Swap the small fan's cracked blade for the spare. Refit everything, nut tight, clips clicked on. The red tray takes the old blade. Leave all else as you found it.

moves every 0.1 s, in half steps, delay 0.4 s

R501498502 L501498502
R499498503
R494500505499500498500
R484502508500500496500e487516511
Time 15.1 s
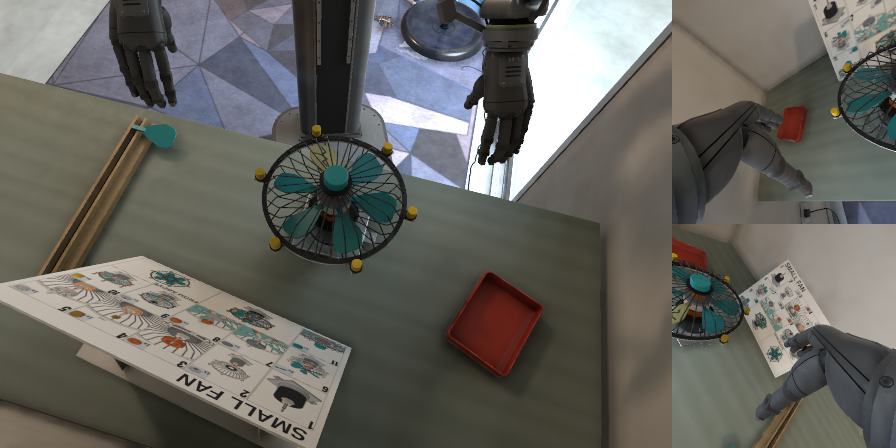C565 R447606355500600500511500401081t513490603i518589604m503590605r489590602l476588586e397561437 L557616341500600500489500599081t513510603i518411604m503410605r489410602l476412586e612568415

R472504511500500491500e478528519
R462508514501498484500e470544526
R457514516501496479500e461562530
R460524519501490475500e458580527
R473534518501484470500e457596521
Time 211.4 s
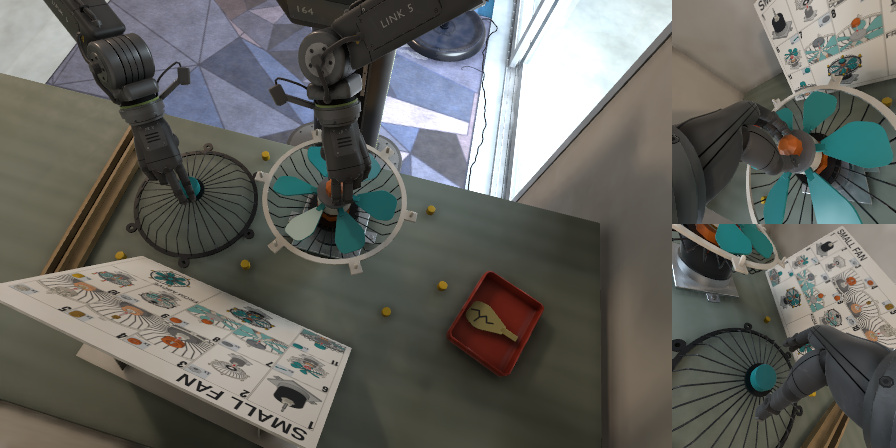C565 R439655344500600500536500407081t513489603i520588605m506590605r492534555l482533550e386593424 L506640331500600501494499600023t513478604i520442605m505443605r492467553l482467548e569555359

L501496502497636504500i499509498m500509497r500500498l500500498e570578497
L501496502499630503500e545596483
L501498502501632502500t501485496r500500498l500499498
L501498502501638502500
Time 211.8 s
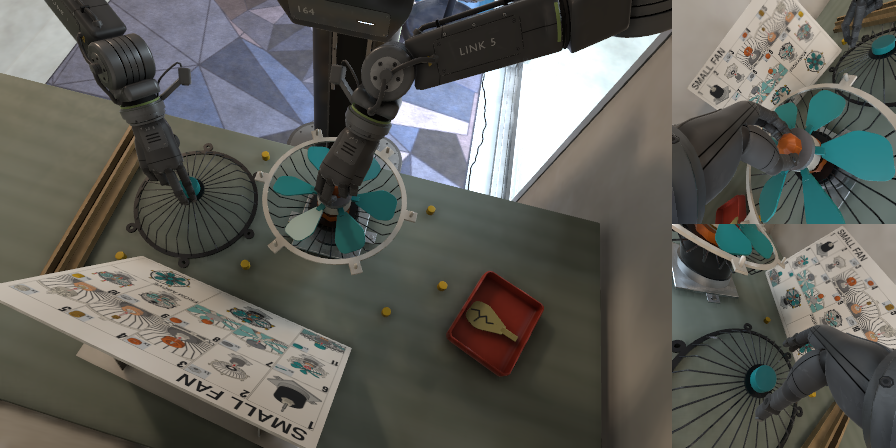C565 R439655343500600500536500407081t513489603i520588605m506590605r492534555l482533550e386593424 L507640331502600501573498568023t513477604i520441605m505442605r492467551l483467546e594570356

L501498502501648502500
L500496504502632504500r500499499l500499499e440556458
L500496504503588505500
L503496505502544504500
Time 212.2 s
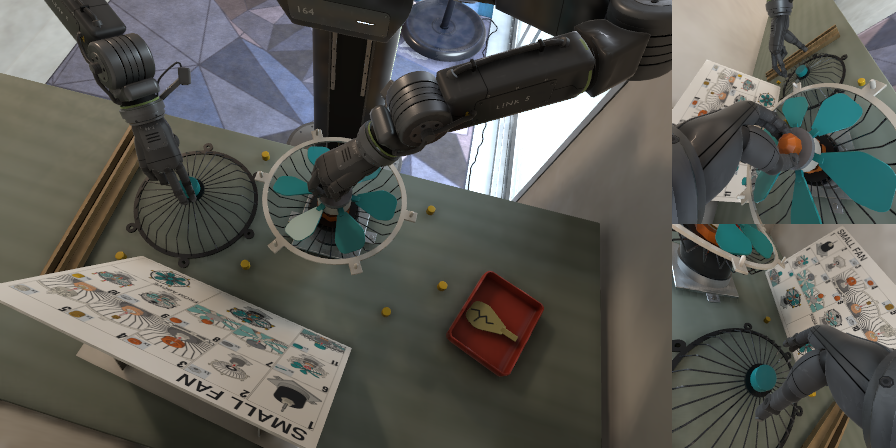C565 R439655343500600500536500407081t513489603i520588605m506590605r492534555l482533550e386593424 L507640330502600499600498500023t513477604i520441605m506442605r492467549l482466544e598585353

L503496505t501483495m499508498r499499499
hold
hold
L502498504500500500500
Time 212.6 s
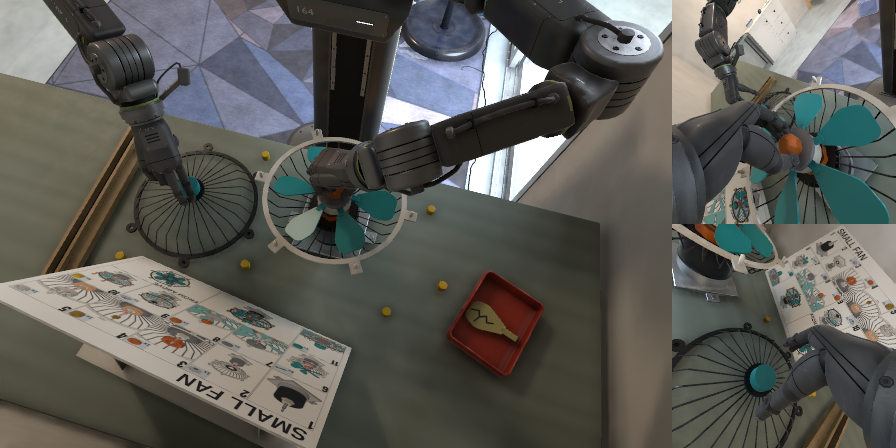C565 R438655343500600500536500407081t513489603i520588605m506590605r492534555l482533550e386593424 L506640330500600500585500447023t512478604i520442605m506442605r492466548l482465543e592592348

hold
hold
hold
L502498504497498499500t503485495i499507498m500507497r500499500
L502498504497490499500t501493498i500503499m500503499
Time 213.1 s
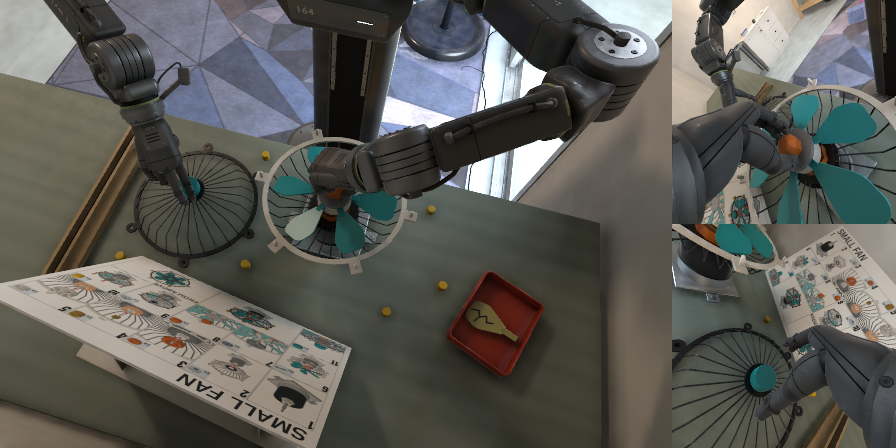C565 R439655343500600500536500407081t513489603i520588605m506590605r492534555l482533550e386593424 L506640330499600501583501443023t511478604i520442605m504442605r491465547l482465543e591593347

L502498504497448499500t500501500i500499500m500499500r500501500
L502498504499402498500r500501500e551464531
L504498503500372500500t501501500i500498500m500498500
L502496504499364503500t501502500i500498500m500498500
L501496502499366503500t501504500i500496500m500497500
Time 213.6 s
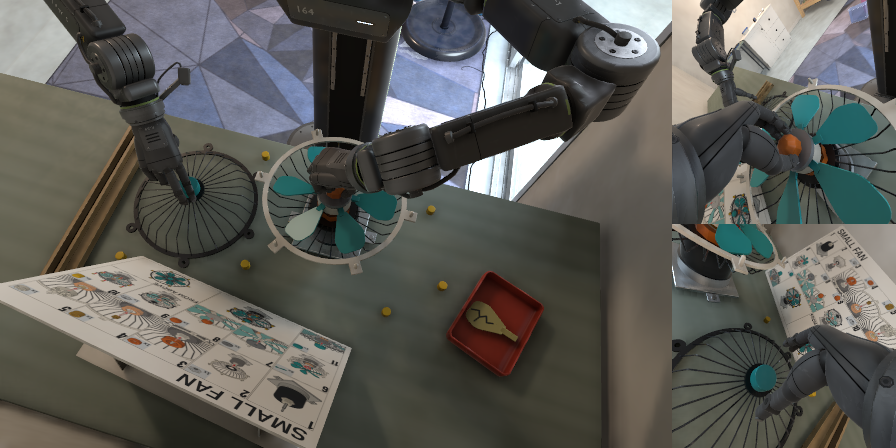C565 R439655343500600500536500407081t513489603i520588605m506590605r492534555l482533550e386593424 L506640330500600500587500450024t511479604i520442605m504442605r491465548l482465543e592592348

L499496503499370503500t500504500i499496500m500497500e496448515
L499496503499368503500
L499496503497360504500t500502500i500501500m500499500r500500502l500502502
L498496501495350504500t501501500m500501500r500502502l501502502
